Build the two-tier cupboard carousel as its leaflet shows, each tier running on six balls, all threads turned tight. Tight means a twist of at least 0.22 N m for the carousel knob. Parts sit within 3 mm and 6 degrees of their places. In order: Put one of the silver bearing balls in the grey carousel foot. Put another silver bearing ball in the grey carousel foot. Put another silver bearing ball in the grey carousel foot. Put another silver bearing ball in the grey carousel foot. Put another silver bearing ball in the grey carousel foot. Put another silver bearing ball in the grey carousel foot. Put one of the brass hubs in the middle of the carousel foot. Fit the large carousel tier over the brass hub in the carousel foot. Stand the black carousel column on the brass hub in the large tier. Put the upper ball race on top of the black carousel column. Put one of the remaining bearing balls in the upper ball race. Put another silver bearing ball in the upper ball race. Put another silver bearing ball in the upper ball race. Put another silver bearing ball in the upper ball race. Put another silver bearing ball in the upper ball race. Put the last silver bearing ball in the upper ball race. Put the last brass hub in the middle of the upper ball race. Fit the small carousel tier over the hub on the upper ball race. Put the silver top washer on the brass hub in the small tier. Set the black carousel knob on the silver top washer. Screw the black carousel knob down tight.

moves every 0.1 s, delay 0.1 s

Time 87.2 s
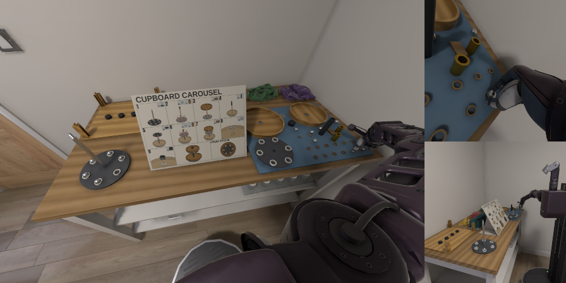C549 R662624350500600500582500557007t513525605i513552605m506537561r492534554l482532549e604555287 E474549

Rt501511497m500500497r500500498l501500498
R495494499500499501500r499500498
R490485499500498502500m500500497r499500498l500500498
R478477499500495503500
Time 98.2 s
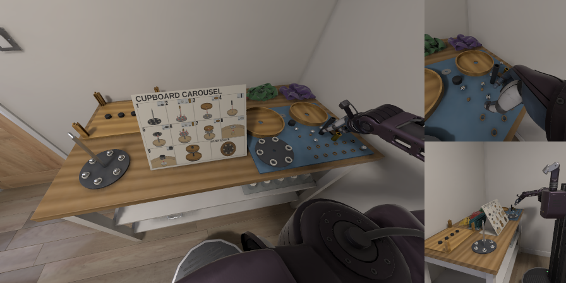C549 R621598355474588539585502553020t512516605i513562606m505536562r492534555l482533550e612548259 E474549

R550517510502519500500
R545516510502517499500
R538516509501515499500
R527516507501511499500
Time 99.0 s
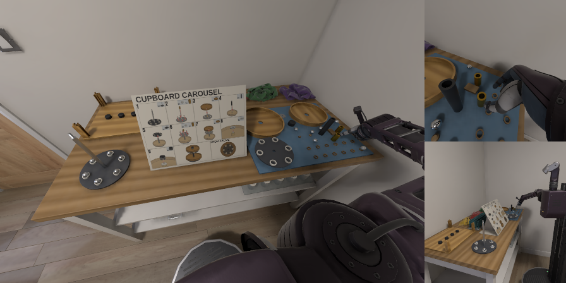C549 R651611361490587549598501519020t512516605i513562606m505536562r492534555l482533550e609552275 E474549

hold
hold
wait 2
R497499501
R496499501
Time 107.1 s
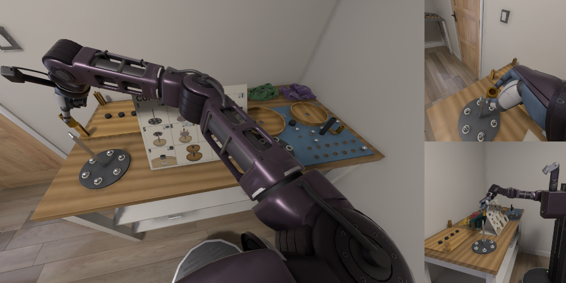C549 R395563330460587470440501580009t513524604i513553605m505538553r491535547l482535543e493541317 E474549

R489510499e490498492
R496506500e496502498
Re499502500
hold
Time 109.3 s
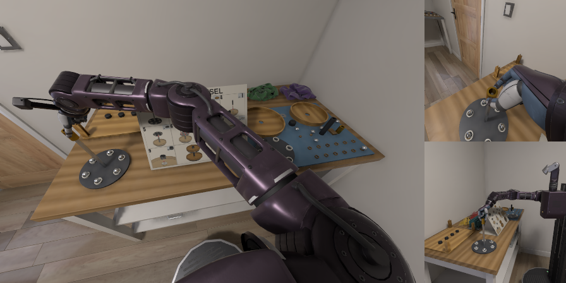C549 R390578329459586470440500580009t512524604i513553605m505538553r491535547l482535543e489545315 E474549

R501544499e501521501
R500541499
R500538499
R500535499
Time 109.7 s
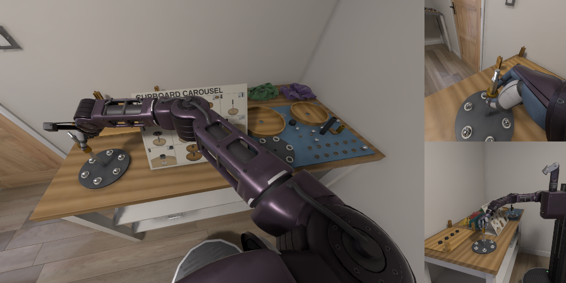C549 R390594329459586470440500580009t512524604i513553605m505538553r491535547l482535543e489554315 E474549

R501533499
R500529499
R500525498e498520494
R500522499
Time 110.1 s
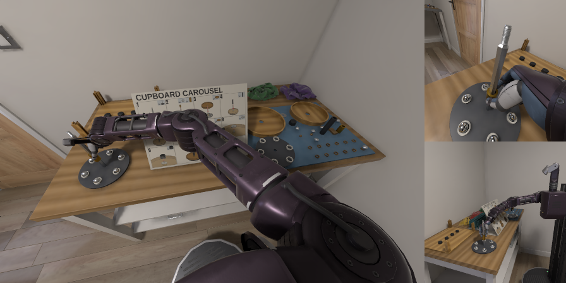C549 R390608329459586470440500580009t512524604i513553605m505538553r491535547l482535543e488562314 E474549

R500519499
R500516499t502514496i503485494r500501500
R501512499
R501508499
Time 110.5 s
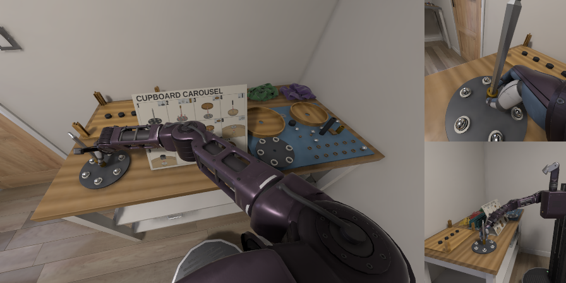C549 R390617329459586470440500580009t513524604i513553605m505538553r491536547l482535543e488569311 E474549

R500504499
hold
hold
hold
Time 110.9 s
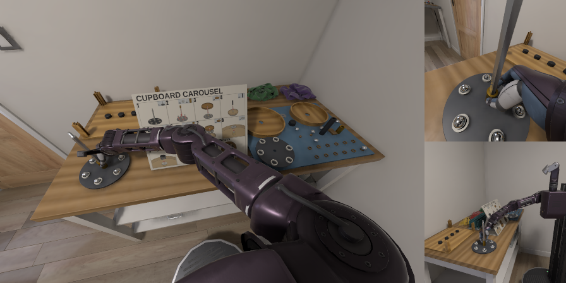C549 R390619329459586470440500580009t513524604i514553605m505538553r492536547l482535543e487570311 E474549

Rt501507498i501492498
Rt500499500i500499500
Rt500498500i500502500
Rt500496500i500504500
Rt500495500i500506500m500499502r500500501l500500501
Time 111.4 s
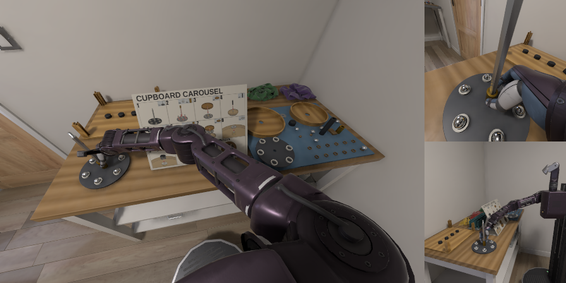C549 R390619329459586470440500580012t512522604i514555605m505538553r492536547l482535543e487570311 E474549

Rt500495500i499506500m500500505r500500503l501498502
R500500499t500497500m500500505r500499504l500498504
Rm500500505r500498506l500499503
R501498499m500500504l500500502
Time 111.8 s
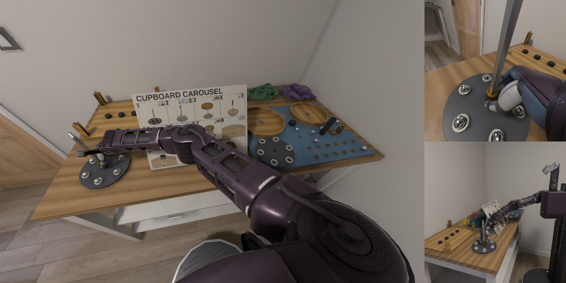C549 R390619329459586470441500580019t512517604i513561605m505537558r492535551l482533546e487570311 E474549

R503493501m500499504r500500503l500501503
R506488503r500500502
R508484504l500500502
R509482506
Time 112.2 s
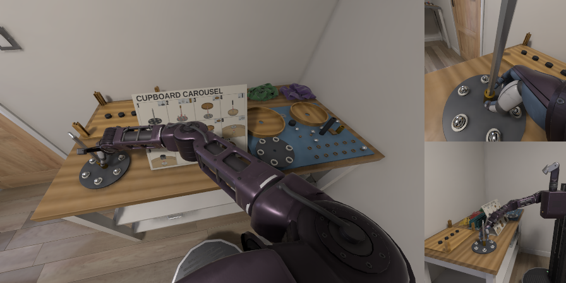C549 R391616330459586470441500580019t512517604i513561605m505536562r492535554l482534548e489569312 E474549

R509480506r500499501
R507484504l500500501
hold
R501498499
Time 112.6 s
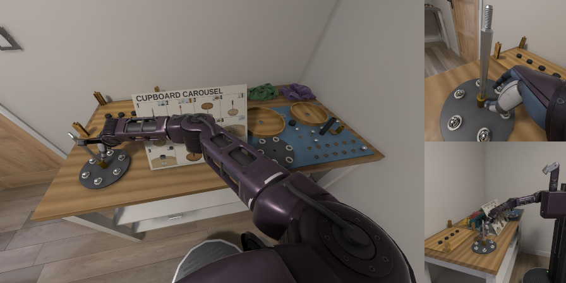C549 R394610332459586471441499580019t512517604i513561605m505536562r492534556l482534549e493565316 E474549

Rl501499501
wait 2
Rt500497501i500504501m500500504
Rt500489502i501511502m499503518r500498510l500499503
Rt500480501i502519501m498521536r499506531l500500521
Rt501476499i504523498m498541538r497535545l497520538
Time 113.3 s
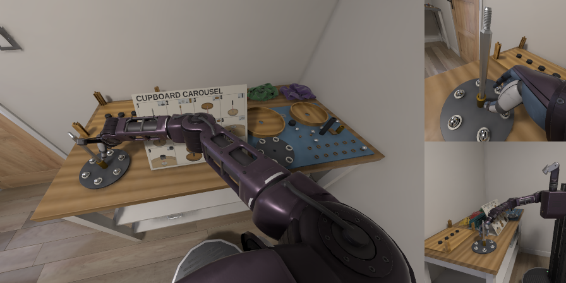C549 R394610332459586470441500580029t512511606i513568607m505536573r492532561l482532552e493565316 E474549

Rt501482497i504517497m499550525r498558536l493549534
Rr499551517l494554516
R500499499t500496499m500519501r500524502l496538499
Rr500509498l500515494
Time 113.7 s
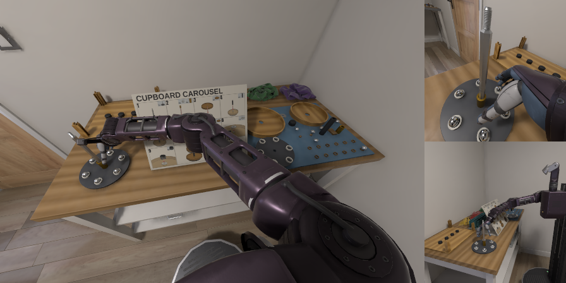C549 R394610332459586470440500580081t513491604i517588605m503583606r489581604l477572592e493565316 E474549

Rm500502500r500504499l500505497
R502493498501500500500t500511501i500488501m500489500r500492499l501490504
R505483497l500489504
R513471496502499500500t500514501i500488501m500489500r500489500l500488504
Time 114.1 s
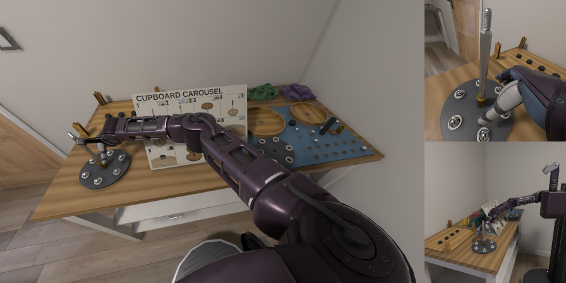C549 R394609332459587471440499580081t513491604i517586605m503588606r489587603l477583588e493565317 E474549

R525463493504498499500t500511500i500490500m500489500r500489500l499488501e525476518
R536459490505497498500t500512500i500489500m500488500r500488500e534470521
R542459488506497497500t500512500m500488500r500489500e539469520
R545462489506497497500t500511500i500490500m500488500r500488500l500494499e541473516
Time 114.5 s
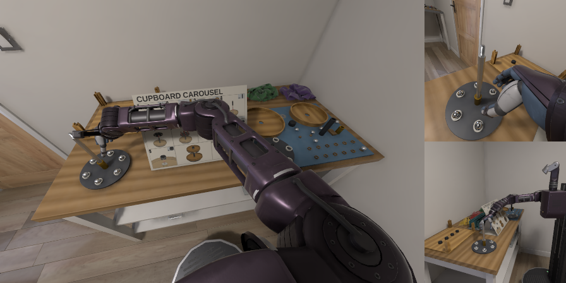C549 R403596330461588474439496579052t513507605i517570606m503572606r490571602l477565593e503557323 E474549

R547463491505497497500t500510500i500488500m500487500r500488500l500492499e544475513
R549465493505498498500t500510500i500489500m500492500r500489500l500497500e545476510
R552468495504499498500t500503500m500494500r500494500l500496500e548477507
R554472499504499498500t500504500m500497500
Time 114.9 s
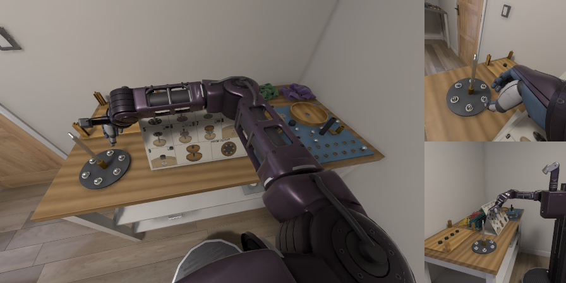C549 R422581327464591480436491577025t513520605i517557606m503557606r490557603l477558592e520546329 E474549

R555476503503500497500t500502499i500497499m500497499
R557481508502502497500t500508498i500495499m500497499
R556486513501503498500t500502500i501500500m500499500
R557490517500504499500i500502500e557497490
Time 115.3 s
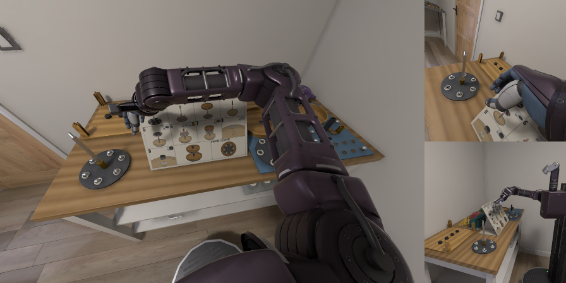C549 R444572328466593485437489577017t513524604i517553605m503554605r490555603l477556592e540540330 E474549

R557492519500506499500m500501500e556498486
R556494519501507499500i500501500e553502483
R556495519502508499500e550505480
R557494518503509499500e549504476
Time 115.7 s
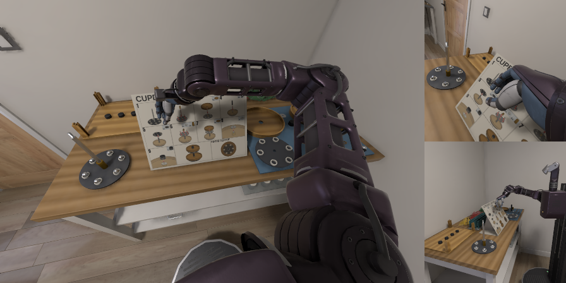C549 R466568336465593489443489581017t513524605i517554605m503554605r490555603l477556592e562540325 E474549

R557492516503509498500
R556491514504509498500
R556491513504510499500
R557491513505511499500
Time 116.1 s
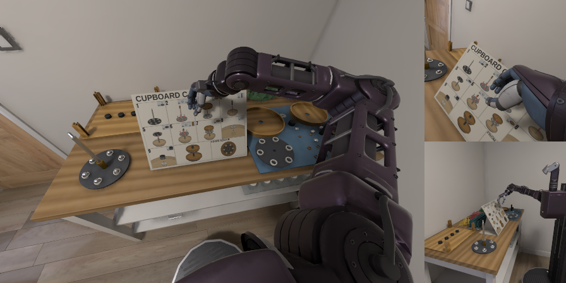C549 R489565344466594497453485587017t513524605i518554605m503554605r490555603l477556592e581542314 E474549

R558492513506511498500
R557493512507512498500
R557496513507513497500
R556500513507513497500
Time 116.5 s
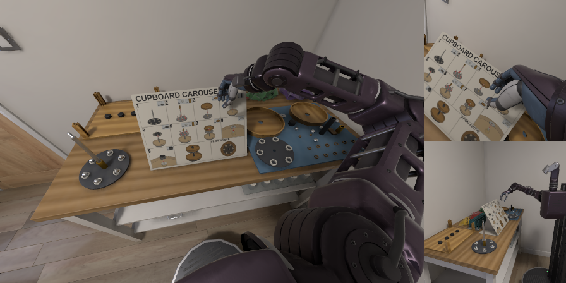C549 R513562350467594510467479592017t513524605i518554605m503554605r490555603l477556592e595546301 E474549

R555505514507514496500
R552513516508515495500
R548523518508516494500
R541533520507516494500
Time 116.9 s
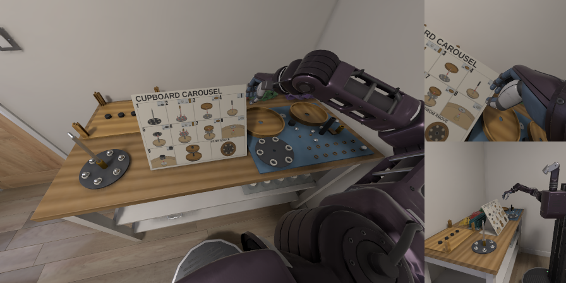C549 R535564356475593525484470594017t513524605i518554605m503554605r490555603l477556592e604550287 E474549

R532541520506516493500
R523549520506514492500
R516554519505513492500
R510556516504511494500
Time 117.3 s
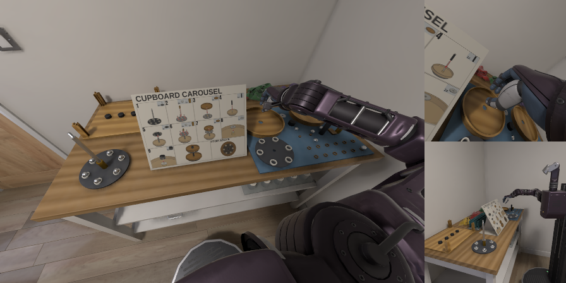C549 R550580365491592537501462593017t513524605i518554605m503554605r490555603l477556592e606552283 E474549

R505556513503509495500
R502553510502506495500
R501546507501504496500
R500536504501503498500
